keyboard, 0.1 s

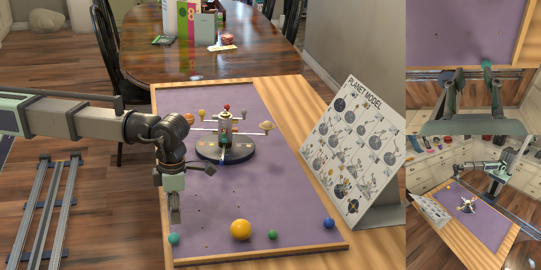R -85 742 995, 0 100 1, 14 1 -99, 44. Camera 819, -1 47 88, 100 2 0

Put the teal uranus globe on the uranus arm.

> f1 s4
